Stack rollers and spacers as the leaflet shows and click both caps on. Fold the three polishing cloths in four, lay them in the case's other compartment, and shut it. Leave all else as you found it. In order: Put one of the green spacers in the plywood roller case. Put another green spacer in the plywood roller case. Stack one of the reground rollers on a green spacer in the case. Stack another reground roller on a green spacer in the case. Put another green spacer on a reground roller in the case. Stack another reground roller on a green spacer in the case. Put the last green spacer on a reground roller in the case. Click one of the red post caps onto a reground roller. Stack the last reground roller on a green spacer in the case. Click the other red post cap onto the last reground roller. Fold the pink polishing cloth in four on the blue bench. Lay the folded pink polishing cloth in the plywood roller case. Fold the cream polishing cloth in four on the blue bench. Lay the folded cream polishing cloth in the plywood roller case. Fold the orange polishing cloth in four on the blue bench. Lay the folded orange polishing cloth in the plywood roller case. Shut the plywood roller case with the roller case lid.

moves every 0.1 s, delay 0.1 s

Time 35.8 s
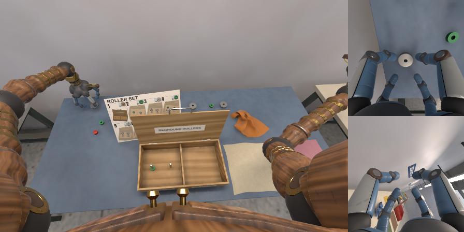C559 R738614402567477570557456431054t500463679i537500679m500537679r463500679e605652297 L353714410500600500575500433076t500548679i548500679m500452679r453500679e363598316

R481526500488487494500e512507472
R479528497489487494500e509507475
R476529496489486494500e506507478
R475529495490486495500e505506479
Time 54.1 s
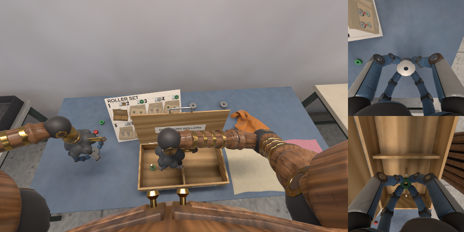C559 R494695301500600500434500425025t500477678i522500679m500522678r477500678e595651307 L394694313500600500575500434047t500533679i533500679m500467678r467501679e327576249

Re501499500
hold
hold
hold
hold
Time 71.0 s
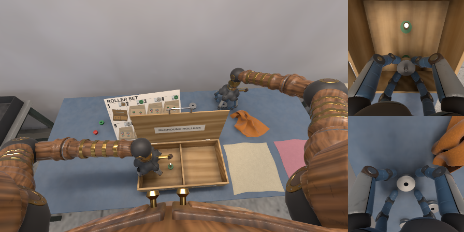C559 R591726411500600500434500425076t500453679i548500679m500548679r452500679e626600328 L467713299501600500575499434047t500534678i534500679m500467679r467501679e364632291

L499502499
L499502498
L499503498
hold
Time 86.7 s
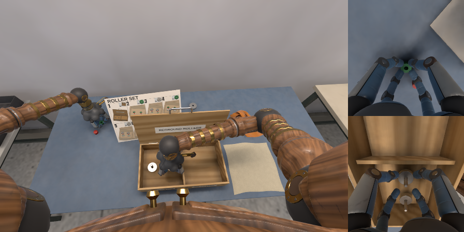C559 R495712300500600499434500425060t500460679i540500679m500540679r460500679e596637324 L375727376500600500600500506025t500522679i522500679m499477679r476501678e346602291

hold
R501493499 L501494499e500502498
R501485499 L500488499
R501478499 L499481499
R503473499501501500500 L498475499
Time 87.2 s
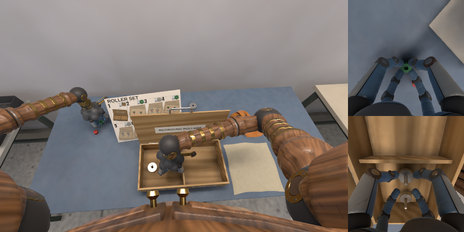C559 R495709300500600499434499425060t500460679i540500679m500540679r460500679e596636324 L375725375500600500600500506025t500522679i522500679m499477679r476501678e345602290

R508470501 L496470498
R515472503 L493467495500500499500
R526481506e527487498 L489467492
R536491507t500498500i503500499m500502500r498500500 L486469489
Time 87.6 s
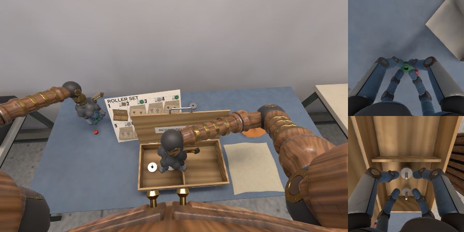C559 R498697301500600500433500425060t500460679i540500679m500540679r460500679e599632326 L373712375500600500600500506025t500522679i522500679m499477679r476501678e341594287

R543497509t500492500i508500499m500508500r492500500 L485471486
R545499510 L486474485
R545500510i506500500 L490480483500503500500
R545500510 L493485481500507500500
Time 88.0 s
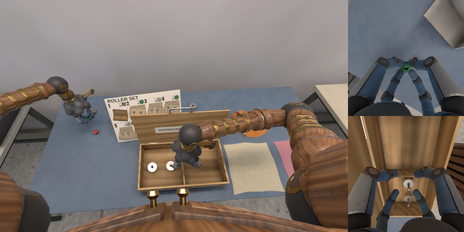C559 R515694305500600500434500425072t500454679i545500678m500545679r454500679e618623321 L366700370500600501600500506025t500522679i522500679m499477679r476501678e335585279

R545500508 L498490479499510500500
R546500507e543470474 L502494478499512500500
R546499506e541470471 L504497477500513500500
R546499505e537468470 L505497477500513500500
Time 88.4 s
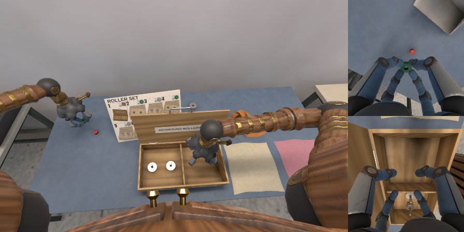C559 R535694309500600500434500425076t500452679i548500679m500548679r452500679e638609311 L365696361500600500600500491025t500522679i522500679m499477679r476501678e332580272

R546500505 L505497477500512500500e496496486
R546500504 L505498477500512500500e496497485
R546500504 L505498477499513500500e497497488
R546499504 L505497477499513500500i485502492m502518491r515498493e497493489
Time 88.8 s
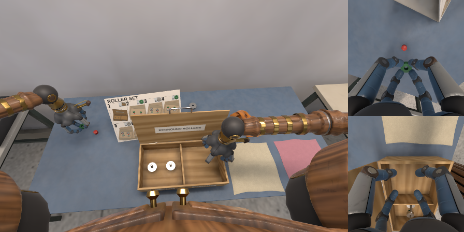C559 R555694312500600500434500425076t500452679i548500679m500548679r452500679e654595297 L366695351500600501596500472025t500522679i522500679m499477679r476501678e329578264

R546500504 L505498477500512500500
R546500504 L505498477500512500500
R545499504 L506498477499513500500
R544499505 L507498477499513500500
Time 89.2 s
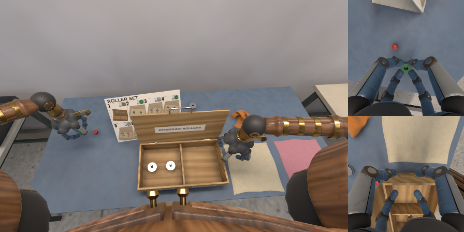C559 R575695314500600500434500425076t500452679i548500679m500548679r452500679e664579282 L368694341500600501589500454025t500522679i522500679m500477679r477500678e327574258

R541500508 L510498478500512500500
R536500512 L514498479500512499500
R529499518 L517499481500509499500t500488493i484501491r514500492
R522499524 L520499482500505500500e500503496
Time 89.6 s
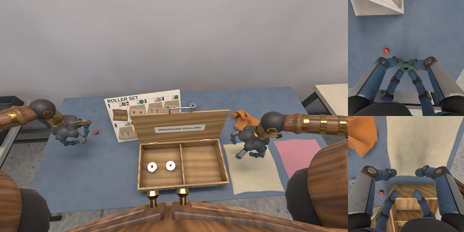C559 R593695318500600500434500425076t500452679i548500679m500548679r452500679e667566273 L372694332500600501578500437025t500522679i522500679m500477679r477500678e326571254

R514500530 L524499482e501506499
R508500535 L527499483499500500500e500507500
R503499540 L530499484
R499499542 L533500485
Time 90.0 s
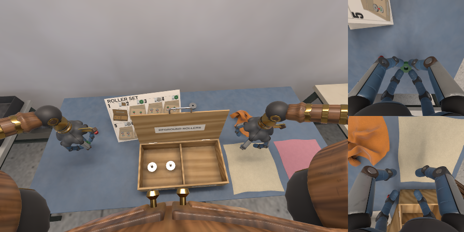C559 R600695331500600500434500425076t500452679i548500679m500548679r452500679e666563279 L382693324500600500575500434025t500522679i522500679m500477679r477500678e326573252

R497499544 L534500485
R497499544 L534500484
R497499544 L534499484e503516509
R497499544 L534499485e503519509
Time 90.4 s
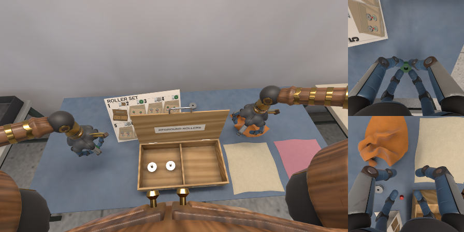C559 R599694351500600499434499425076t500452679i548500679m500548679r452500679e661564291 L397693317500600500575500434025t500522679i522500679m500477679r477500678e327577255

R497499544 L534500485
R497499544 L534500486t500488494i484500492m500518491r514500493
R497499544 L534499487
R497499544 L535499488e510524520
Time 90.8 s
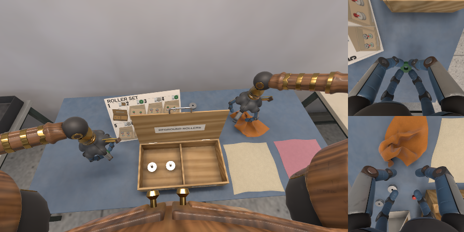C559 R598694371500600499434499425076t500452679i548500679m500548679r452500679e655567304 L412693311500600500575500434025t500522679i522500679m500477679r477500678e329585260

R496499543 L535500490e512527522
R494499542 L535500491e514526525
R491500538 L535500493e516526527
R486500533 L536499494e519527529
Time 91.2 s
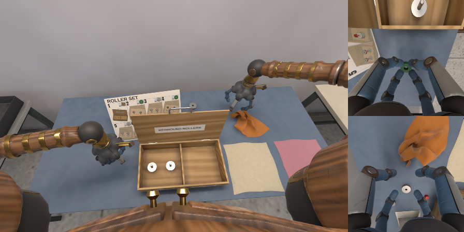C559 R597695390500600499434499425076t500452679i548500679m500548679r452500679e647571315 L428693307500600500575500434025t500522679i522500679m500477679r476500678e334596269

R479501526 L537500495e521527531
R473501521 L537500497e524527531
R467501515 L536499498e526527530
R461502509 L536499498e528527529
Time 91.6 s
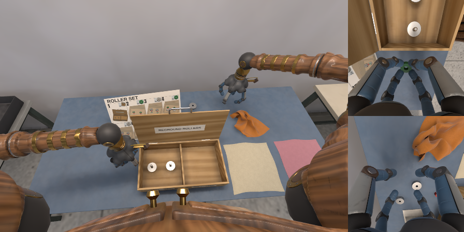C559 R588695403500600499434499425076t500452679i548500679m500548679r452500679e637575325 L444693305500600500575500434025t500522679i522500679m500477679r476500678e343609282

R458503505 L537500497e530526527
R456503503 L537501497e532525526
R455503503 L536501496e533524524
R454503502 L536501496e534524522
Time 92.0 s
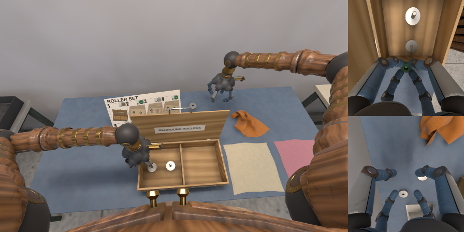C559 R570697407500600500433500425076t500452679i548500679m500548679r452500679e627577334 L460693304500600500575500434025t500522679i522500679m500477679r476500678e357620294

R454502502 L536501496e536523519
R455504502 L536502495e536520519
R459510501 L536502494e537507529
R465516500 L536503494e536502531
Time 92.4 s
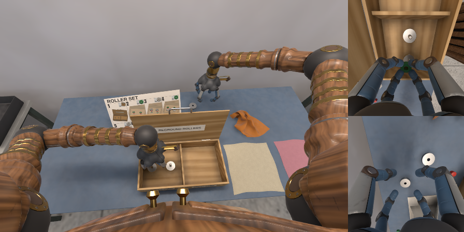C559 R550699408500600500433500425076t500452679i548500679m500548679r452500679e615580342 L477694302500600500575500434025t500522679i522500679m500477679r476500678e373631303

R474521499 L532502495e532505521
R482523496 L526501496e525501517
R488518496 L518501497e518494517
R492513496 L512501497e512493514
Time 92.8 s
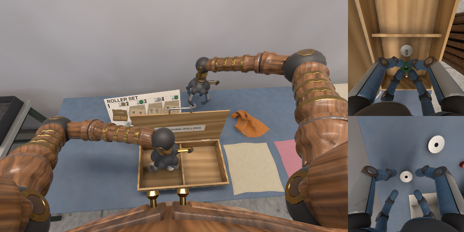C559 R538708408500600499433500425076t500452679i548500679m500548679r452500679e605587346 L491695300500600500575500434025t500522679i522500679m500477679r476500678e388632314

R496506498 L506500498
hold
hold
Li484501491m502518490
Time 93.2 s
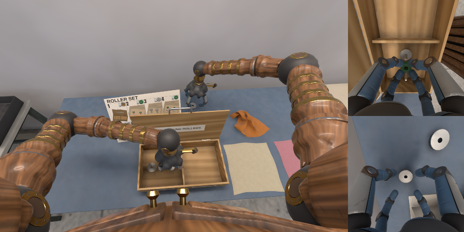C559 R535712408500600500434500425076t500452679i548500679m500548679r452500679e603589346 L494696300500600500575500434025t500522679i522500679m500477679r476500678e392630318

hold
L500499499
hold
hold
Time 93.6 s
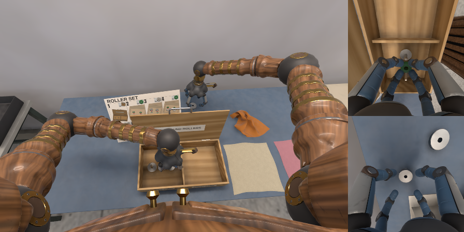C559 R535712408500600500434500425076t500452679i548500679m500548679r452500679e603589346 L494695300500600500575500434025t500522679i522500679m500477679r476500678e392630318

hold
hold
R499499498 L499500499
R498499498 L498501499
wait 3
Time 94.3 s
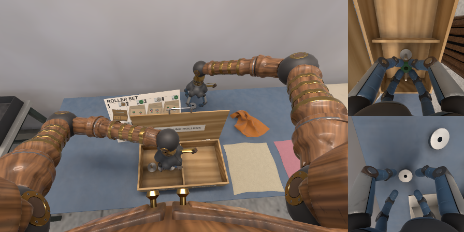C559 R535712407500600500434500425076t500452679i548500679m500548679r452500679e603589346 L494696300500600500575500434025t500522679i522500679m500477679r476500678e392630318

R499502499 L500501499
R499506500 L500504499
R498511500 L500507499
R497514500 L500509499
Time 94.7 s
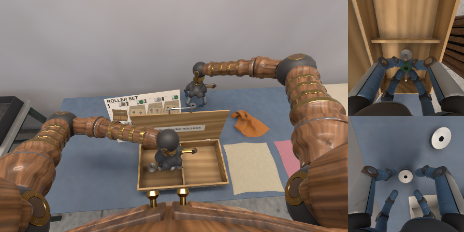C559 R535714408500600500434500425076t500452679i548500679m500548679r452500679e602591346 L494697300500600500575500434025t500522679i522500679m500477679r476500678e392630317

R498515499e490510501 L500510499501501500500
R499515499 L499510499
R499514500 L499510499500500500500
R499514499 L500510499
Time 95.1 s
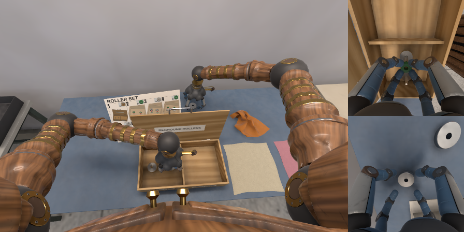C559 R534721408500600500434500425076t500452679i548500679m500548679r452500679e599595346 L494702300500600501574500433025t500522679i522500679m500477679r477500678e392631317

R499511499 L500507499
R500508498 L500505499
R500503499
R500500499
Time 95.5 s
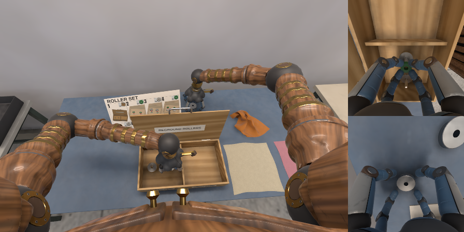C559 R534726408500600500434500425076t500452679i548500679m500548679r452500679e597599346 L494705300500600500575500433025t500522679i522500679m500477679r477500678e392632317

hold
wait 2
L499501499
L499502499
L499503499
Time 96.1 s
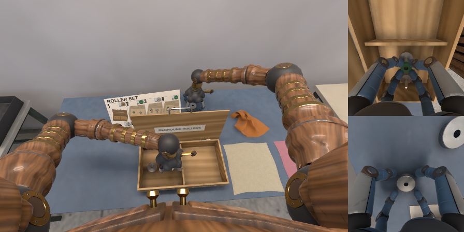C559 R534726408500600500434500425076t500452679i548500679m500548679r452500679e597599346 L494705300500600500575500433025t500522679i522500679m500477679r477500678e392632317

L500503499
L500503499
L499503499e499502497
L499503499
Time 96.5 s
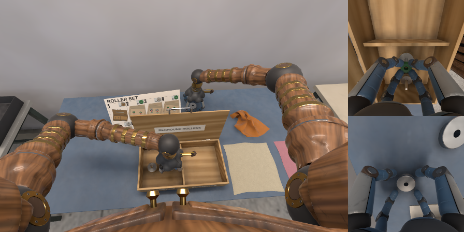C559 R534726408500600500434500425076t500452679i548500679m500548679r452500679e597599346 L494707300500600500575500433025t500522679i522500679m500477679r477500678e392632316

L500502499
L499502499
L499503499
L499503499
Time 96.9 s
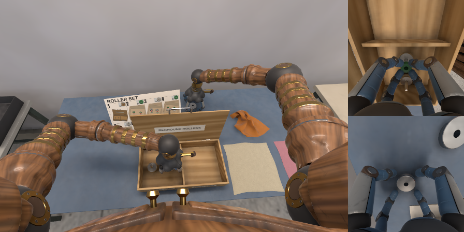C559 R534726408500600500434500425076t500452679i548500679m500548679r452500679e597599346 L494708300500600500575500433025t500522679i522500678m500477679r477501678e392633316

L499503499
L499503499
L499503499
L499503499
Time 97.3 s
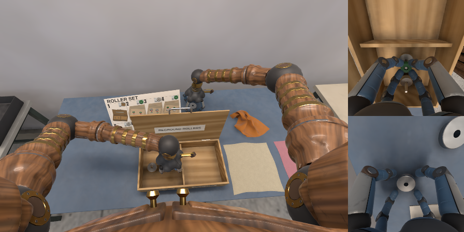C559 R534726408500600500434500425076t500452679i548500679m500548679r452500679e597599346 L494710300500600500575500433025t500522679i522500679m500477679r477501678e392633315

L499503499m500518491
L499503499
L499503499
L499503499
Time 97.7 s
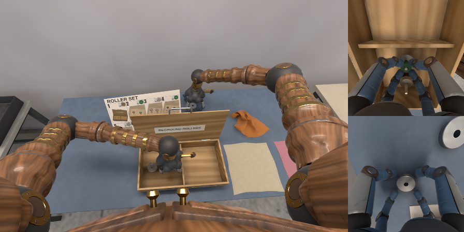C559 R534726408500600500434500425076t500452679i548500679m500548679r452500679e597599346 L494711300500600500575500433025t500522679i522500678m500477679r477501678e392633315

L499503499
L499503499
L499502499
L499502499
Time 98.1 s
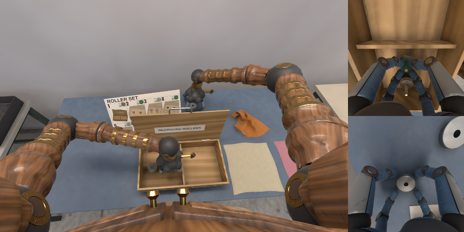C559 R534726408500600500434500425076t500452679i548500679m500548679r452500679e597599346 L494713300500600500575500433025t500522679i522500678m500477679r477501678e392633315

L499503499
L499503499
L499503499
hold
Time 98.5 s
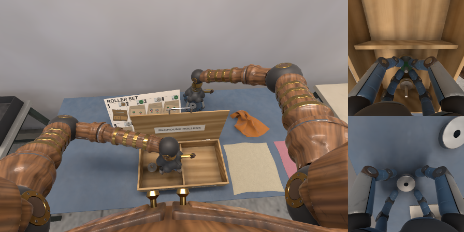C559 R534726408500600500434500425076t500452679i548500679m500548679r452500679e597599346 L494714300500600500574500433025t500522679i522500678m500477679r477501678e392633315

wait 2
Rt500505500i496500500m500495500r505500500 Lt500494497i492501496m501509496r507499497
Lt500501500i499500500m500501500r501500500
Rt500505500i496500500m500495500r505500500 Li501500500m500499500r499500500
Rt500505500i496500500m500495500r505500500 Lt500501500i501500500m500498500r498500500
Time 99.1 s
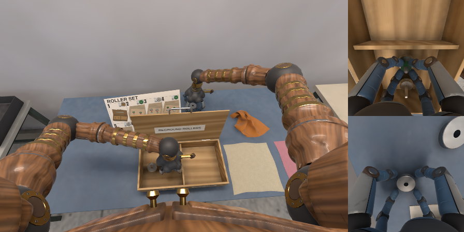C559 R534726408500600500434500425069t500456679i545500679m500545679r455500679e597599346 L494714300500600500575500433027t500524679i523500679m500477679r476501678e392633315

Rt500505500i496500500m500495500r505500500 Lt500501499i502500499m500498499r498500499
Rt500505500i496500500m500495500r505500500 Lt500502499i502500499m500497499r497500499
Rt500505500i496500500m500495500r505500500 Lt500504500i504500500m500496500r497500500
Rt500505500i496500500m500495500r505500500 Lt500503500r499500500
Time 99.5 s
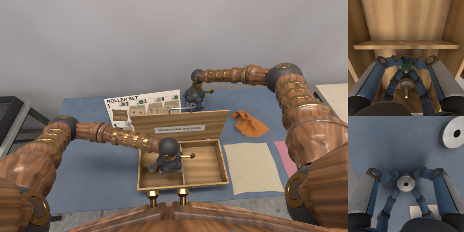C559 R534726408500600500434500425058t500462679i541500679m500539679r461500679e597599346 L494714300500600500575500433031t500526679i525500678m500475679r474501678e392633315

Rt500505500i496500500m500495500r505500500
Rt500500499i496500500m500495500r505500500 Lm500499500r500499501
Ri496500500m500500499r502500500 Lr499499501
Ri499500500m500500499r500500499
Rt500507498i495500498m500493497r507500497
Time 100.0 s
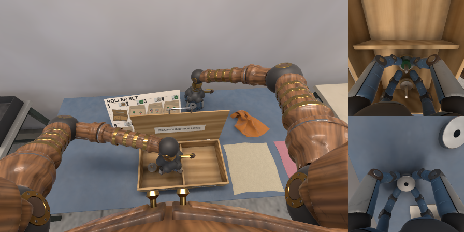C559 R534726408500600500434500425052t500464679i536500679m500535679r465500680e597599346 L494714300500600500575500433038t500529679i528500679m500471679r472500679e392633315

Rt500512497i488500495m500485495r514500494
Rt500515495i483500492m500480492r520500492
Rt500513495
Rr518499492
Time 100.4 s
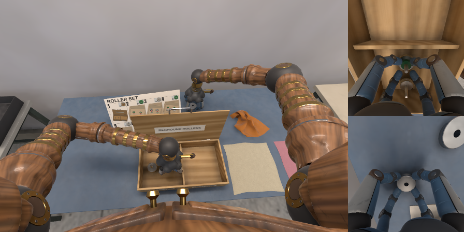C559 R534726408500600500434500425047t500467679i535500678m501534679r467501679e597599346 L494714300500600500575500433038t500529679i528500679m500471679r472500679e392633315

hold
Rr517499492
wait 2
R500496499 L500493499e499500499
R500491499 L500485499e499499500
R500486499 L499476499e499495504
